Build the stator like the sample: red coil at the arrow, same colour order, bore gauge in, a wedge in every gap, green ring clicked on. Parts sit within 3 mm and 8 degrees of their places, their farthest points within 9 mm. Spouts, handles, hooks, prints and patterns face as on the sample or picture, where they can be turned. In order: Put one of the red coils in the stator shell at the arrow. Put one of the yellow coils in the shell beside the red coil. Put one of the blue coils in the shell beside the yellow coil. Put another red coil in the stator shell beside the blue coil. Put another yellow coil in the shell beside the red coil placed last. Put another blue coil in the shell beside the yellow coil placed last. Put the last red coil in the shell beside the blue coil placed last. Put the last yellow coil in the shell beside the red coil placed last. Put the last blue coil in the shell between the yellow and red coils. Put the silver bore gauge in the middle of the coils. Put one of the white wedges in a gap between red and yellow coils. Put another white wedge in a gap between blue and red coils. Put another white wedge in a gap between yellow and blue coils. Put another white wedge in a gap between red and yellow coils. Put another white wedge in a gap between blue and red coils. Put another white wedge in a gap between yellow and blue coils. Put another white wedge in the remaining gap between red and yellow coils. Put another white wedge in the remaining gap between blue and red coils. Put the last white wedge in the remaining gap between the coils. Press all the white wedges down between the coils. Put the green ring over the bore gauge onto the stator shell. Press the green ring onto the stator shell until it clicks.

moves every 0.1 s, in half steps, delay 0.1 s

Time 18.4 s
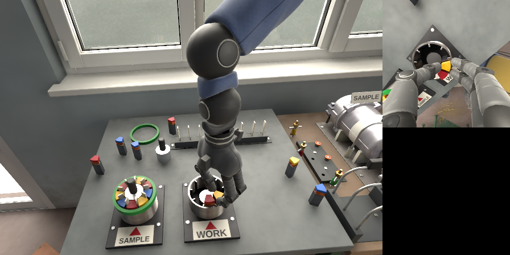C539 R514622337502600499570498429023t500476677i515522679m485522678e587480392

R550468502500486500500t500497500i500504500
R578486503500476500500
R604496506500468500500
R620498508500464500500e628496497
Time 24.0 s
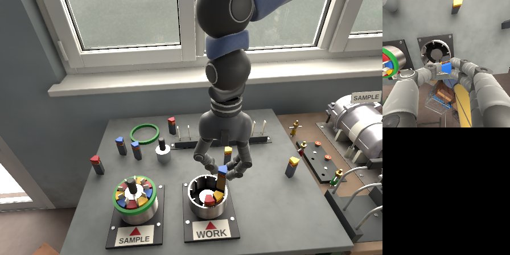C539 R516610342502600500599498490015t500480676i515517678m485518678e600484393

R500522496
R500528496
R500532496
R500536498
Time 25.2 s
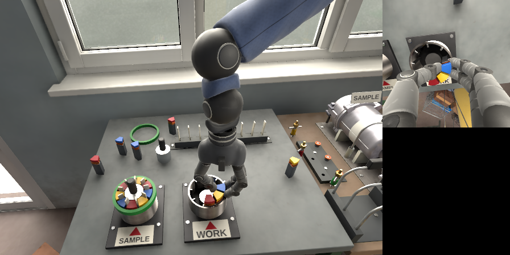C539 R516628342503600500599497490015t500480676i515517678m485518678e597495392

hold
R500500498t500508497i500493498m500493498
Rt500501500i500499500m500499500
R500498498t500499500i500501500m500501500
R500494498
R500482498t500499500i500502500m500502500
R498466496500502500500t500498500i500502500m500503500
R488448498500506500500t500494500i500508500m500507500
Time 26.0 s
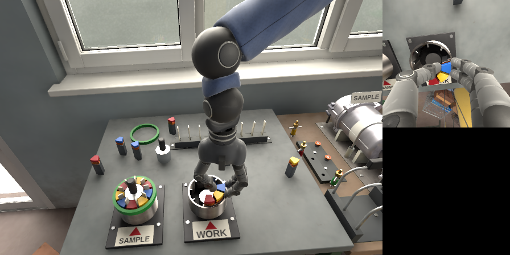C539 R516625342503600500599497490020t500477677i515520679m485520678e598493392

R474440505500512500500t500495500i500506500m500506500
R446456514502524500500t500497500m500504500e470474501
R419480523502538500500e440488496
R393494532502550500500
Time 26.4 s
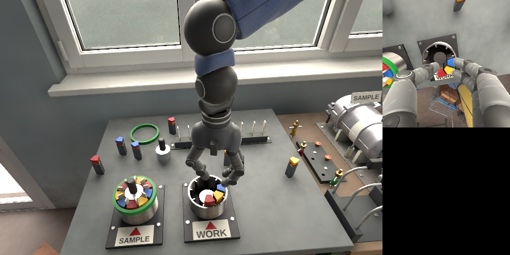C539 R507616345502600500597498476031t500472677i515526679m485526679e590488392

R379496539502556500500
R375498539502558500500e409504485
R375496539502560502500e403484482
R375496539504560502500e405492478
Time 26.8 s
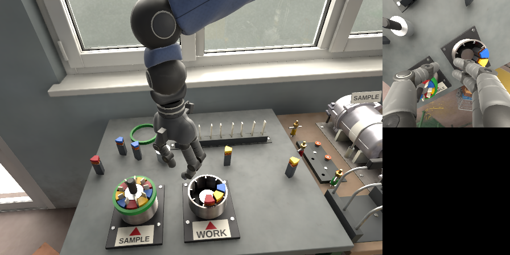C539 R481616353503600499578497438031t500472677i515526679m485526679e570488389

R375496539504558502500e409512473
R375496539504558504500e409520469
R375496539504560504500e405514464
R375500537502560502500e396502456
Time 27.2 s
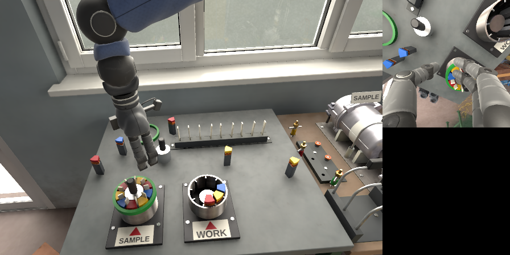C539 R457615361502600499549499413031t500472677i515526679m485526679e554489384

R375496539504558502500e392502448
R379494539504556504500e402518448
R391498534504552504500e404516444
R417516525504540502500e416514443
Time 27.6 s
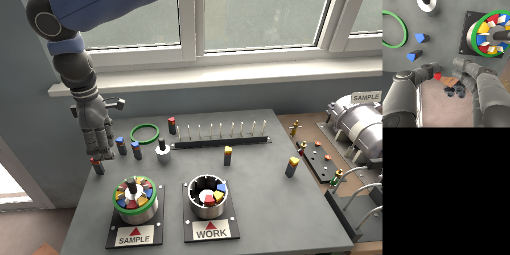C539 R428616371501600499501499400031t500472677i515526679m485526679e526491370

R443522518504526502500e436514452
R472532509502514502500
R492532502
R502522500
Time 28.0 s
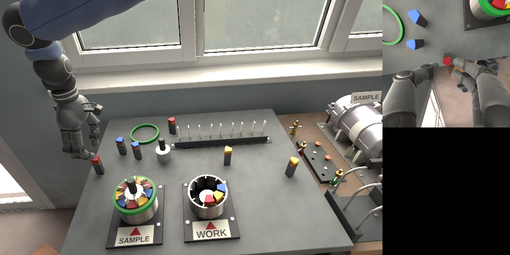C539 R417620374501600499484500401031t500472677i515526679m485526679e518493364

hold
hold
hold
R502508494
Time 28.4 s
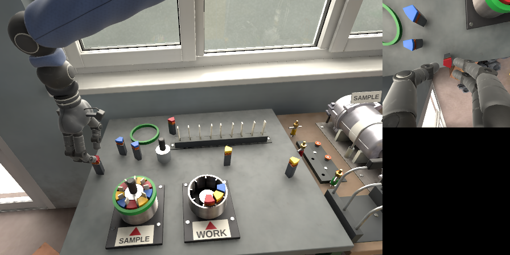C539 R417623374500600500484500401031t500472677i515526679m485526679e518495363

R504520492t500505500i500494500m500495500
R504526494t500506500m500494500
R502524496i500493500m500494500
R500518496t500506500i500493500m500494500
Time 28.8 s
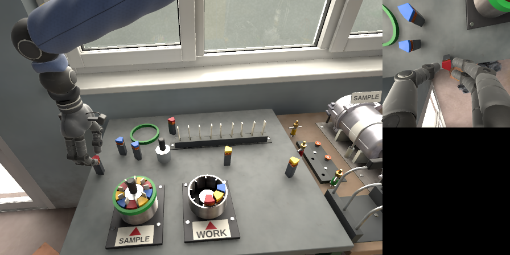C539 R418628374500600500484500401022t500477677i515521679m485522679e517499363

R500510496t500506500i500493500m500494500
R500502498t500500499i500498499m500497499
Rt500506497i500494497m500495498
Rt500512495i500490496m500491496
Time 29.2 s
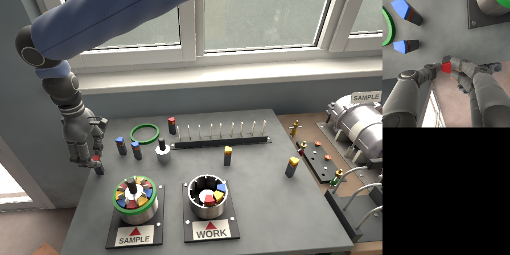C539 R417630373500600500484500401018t500478677i515518679m485518679e517500362

Rt500517493i500488495m500489495
Rt500516494m500490496
hold
R500488496
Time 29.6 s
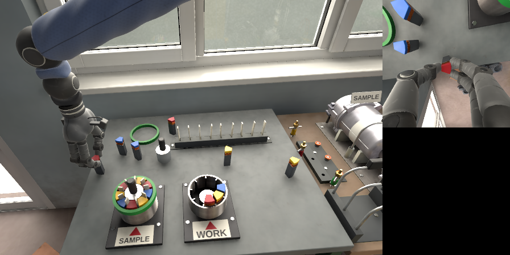C539 R418630374500600500484500401015t500479676i515517678m485518678e517500362

R502474496
R512446496500494500500
R528416489500482500500
R553400484500464500500
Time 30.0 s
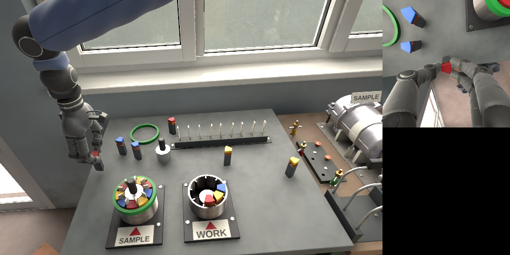C539 R420620373500600500490500401015t500480676i515517678m485518678e522493367

R581400475500444500500e574410553
R601420472500430498500e584414551
R613450470498422498500e588432545
R613476468498420498500e581452537
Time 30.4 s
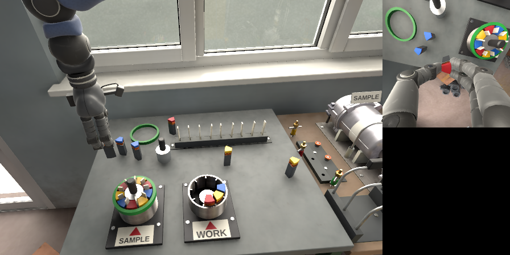C539 R440604368499600501538502407015t500480676i515517678m485518678e541474378

R615492468498420496500e577462531
R613498466498420496500e577464527
R615500468498420498500e577464523
R615496468498420498500
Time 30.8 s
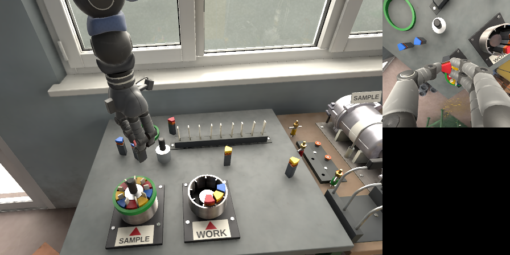C539 R465603361499600501583501445015t500480676i515517678m485518678e559465385

R615496466498420498500
R615498466498420498500
R615498468498420498500e574472511
R611496468500422498500e576484511
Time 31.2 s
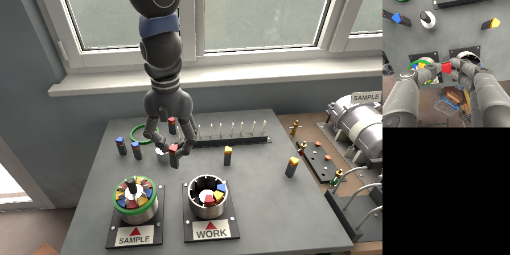C539 R491603355499600501600501503015t500480676i515517678m485518678e576458388

R607496468500424498500e589512515
R595500472498432498500e587518513
R575504479498448498500e566518508
R545510484500466498500e546538508
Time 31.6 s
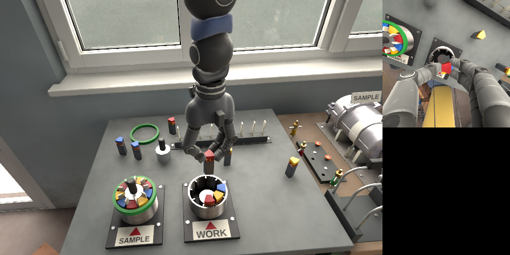C539 R511604350499600500586501550015t500480676i515517678m485518678e593459391

R520520489500484498500e530550509
R506520496
hold
R498496498
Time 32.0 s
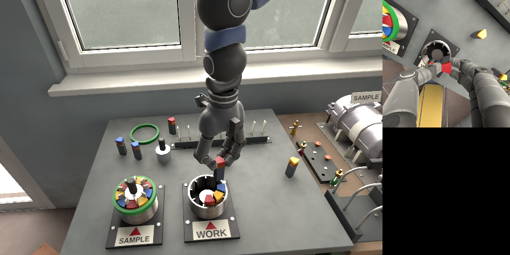C539 R514608349500600500583500556015t500480676i515517678m485518678e596466392

hold
hold
R500500496502500498500
R500506494502502498500
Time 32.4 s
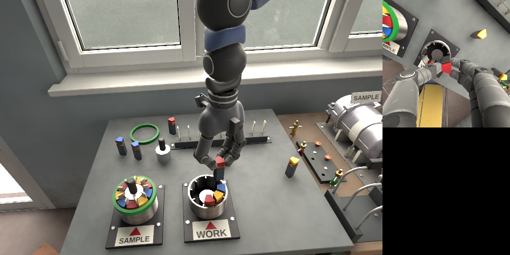C539 R514608349500600501583499556015t500480676i515517678m485518678e596466392

R500514494502502498500
R500520496
R500526498
R502530498
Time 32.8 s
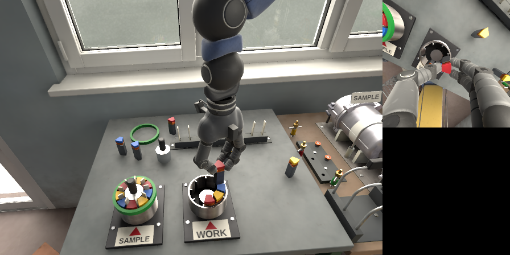C539 R514613348501600501583498555015t500480676i515517678m485518678e593470392

R500534498
R500538498
R500538496
R500536496e492526500
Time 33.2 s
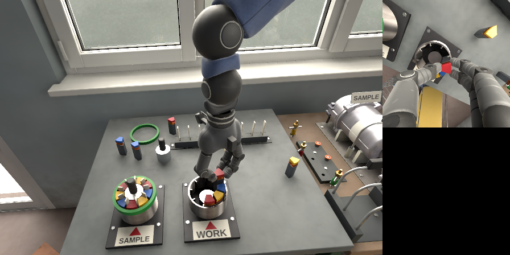C539 R514622348501600501583498555015t500480676i515517678m485518678e592477392

R500530498
R498518498
R500508498
hold
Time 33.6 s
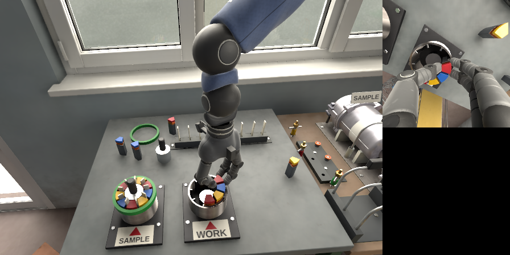C539 R514628348501600501583498555015t500480676i515517678m485518678e591480392

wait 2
Rt500507497i500494498m500495498
Rt500499500i500499500m500499500
R498494496t500498500i500501500m500501500
R498492496t500500499
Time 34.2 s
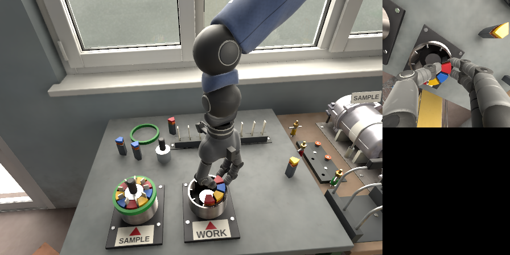C539 R514627348501600501583498555018t500477677i515518679m485519678e591480392

R500480498t500499500i500502500m500502500
R502468498500502500500t500498500i500503500m500503500
R508458500500506500500t500494501i500507500m500506500
R518456501500514500500t500496500
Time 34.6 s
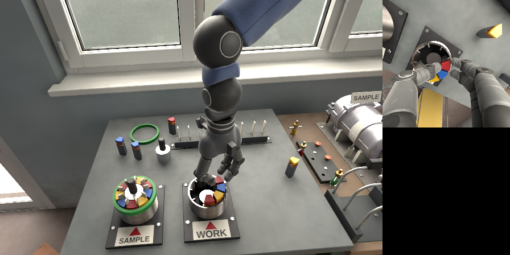C539 R515622349501600501584498554024t500475677i515522679m485522678e593476392

R542470510500530500500
R567488520500546500500e584498501
R589498529500562500500e614504498
R603498532500574502500e636506491
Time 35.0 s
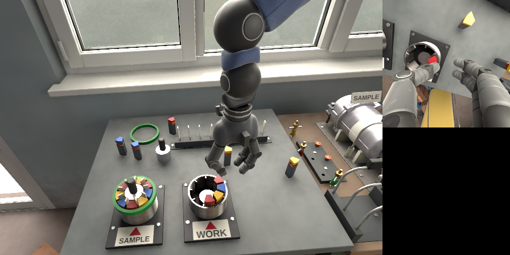C539 R528618353501600501597499523030t500473676i515526679m485525678e611474392

R609498532500578502500
R609496532500576500500
R609500532500576498500
R605498532500576500500e637510459
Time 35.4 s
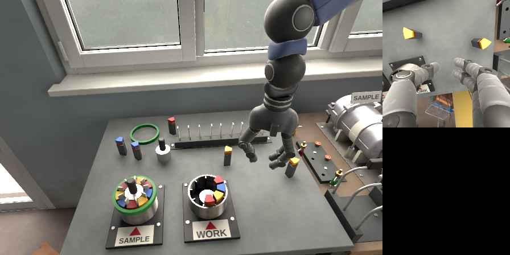C539 R550618360500600500596500473030t500473676i515526679m485526678e634476389

R601498530500574500500e624506455
R591498529500566500500
R569504521500550500500e589524461
R546514512500532498500e561534470
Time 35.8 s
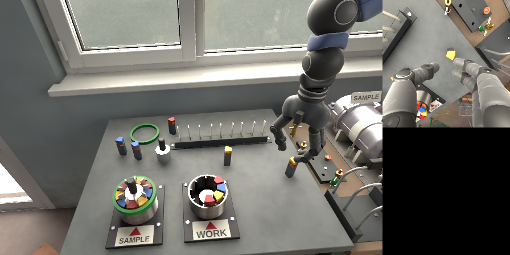C539 R572619368499600500567501426030t500473676i515526679m485526678e666479377

R522520507502516498500e532530487
R506524502502506498500
R500516498
R500504496
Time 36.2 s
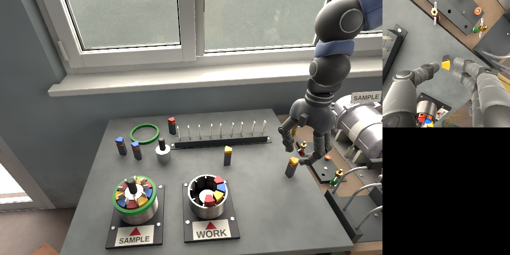C539 R575624369500600500561500420030t500473676i515526679m485526678e669484376

hold
hold
hold
R494500496
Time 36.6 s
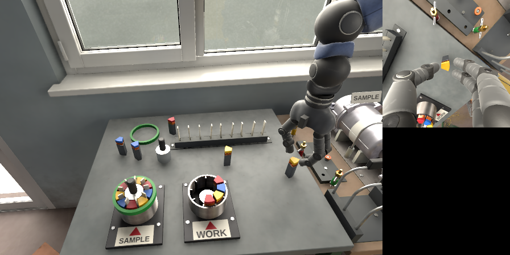C539 R576624369500600500561500421030t500473676i515526679m485526678e669484376

R490504496
R492508496
R496512496t500504500i500494499m500495500
R500518496
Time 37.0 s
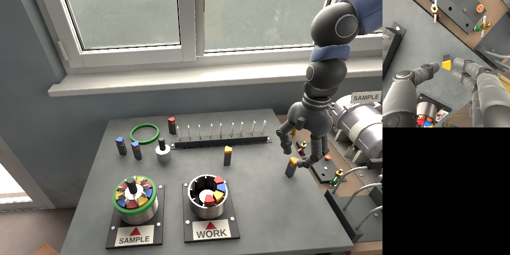C539 R574626369500600500561500421029t500473676i515525679m485525678e667485377

R500520498t500504500i500494500m500495500
R500516498t500504500i500495500m500494500
R500508498t500504500i500495500m500495500e510514496
Rt500504500i500494500m500494500e512514494
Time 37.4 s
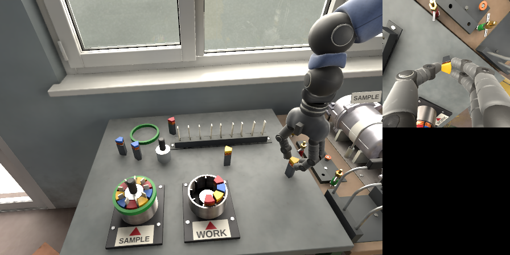C539 R574630369500600500561500421019t500478676i515519678m485519678e666486377

R500500496t500503499i500498499m500497499
Rt500508496i500494497m500494497
R498498498t500514494i500491495m500490495
Rt500514494i500490496
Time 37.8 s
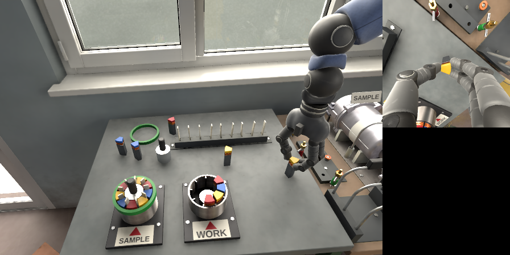C539 R574630369500600500561500421016t500479676i515517678m485517678e667488377

Rt500514495m500490496
Ri500490497
R500494498
hold
hold
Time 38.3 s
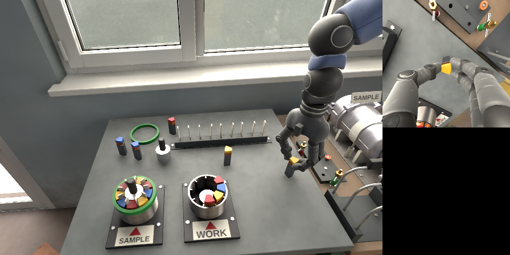C539 R574630369500600500561500421015t500480676i515518678m485518678e667488377

R498480496
R496462496500498500500
R486434495500490500500
R474410491500476500500e498458504
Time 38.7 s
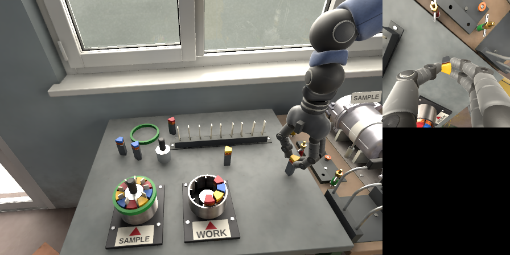C539 R574625369500600500562500422015t500480676i515518678m485518678e668485376

R453400486500456500500
R437408482500440500500
R425432481500430498500
R421458479500426498500e421476533
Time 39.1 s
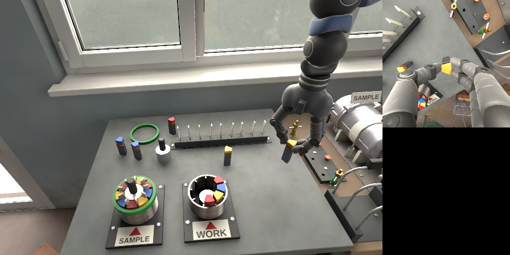C539 R563606366499600501586501448015t500480676i515518678m485518678e659476381

R419480479498424498500e413482533
R421492479498424500500e415486529
R421496479500424502500e413492523
R423496477500424502500e413494519
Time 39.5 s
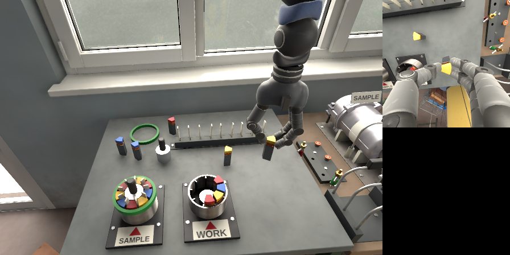C539 R546603362500600500600500503015t500480676i515518678m485518678e638472388

R423496477500424500500e419496519
R419492479500424502500e419490515
R421496477500424502500
R423496479500424500500
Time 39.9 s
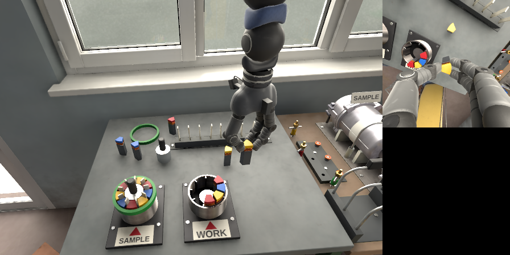C539 R529603357500600500582500558015t500480676i515518678m485518678e617471391

R425494481500426500500
R429496481500430500500e426494503
R443498482500444502500e438494498
R460504487500462502500
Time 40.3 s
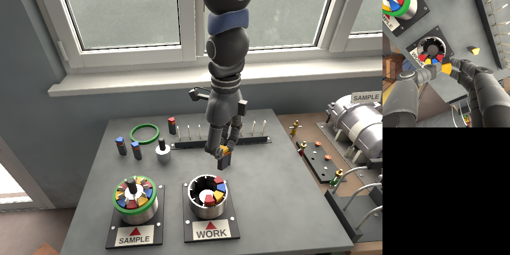C539 R513603354501600500540500591015t500480676i515518678m485518678e600469392

R480514493500480502500
R494520496500492500500
R498514498
hold
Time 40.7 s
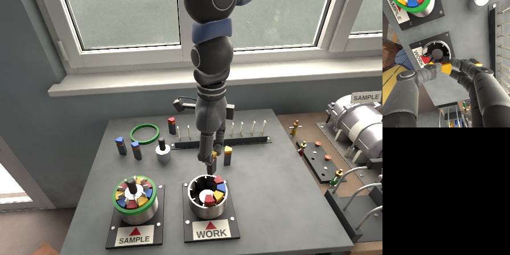C539 R509607353500600500527500596015t500480676i515518678m485518678e596471392

R500496496
hold
hold
hold
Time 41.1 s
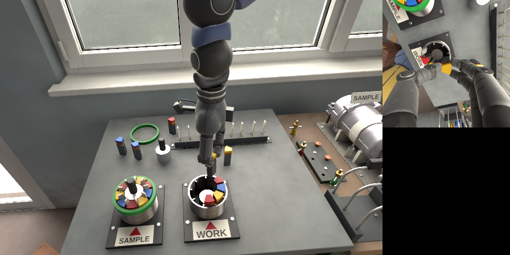C539 R509607353500600500527500596015t500480676i515518678m485518678e596471392

R500504496504498502500
R500512496506496502500
R500518494504496502500
R498520496
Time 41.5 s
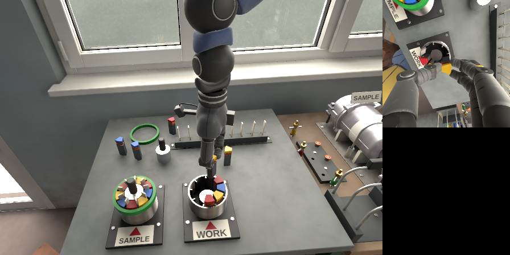C539 R509610352499600503525498597015t500480676i515518678m485518678e595473392

R500526498
R500530498
R500534496
R500536496
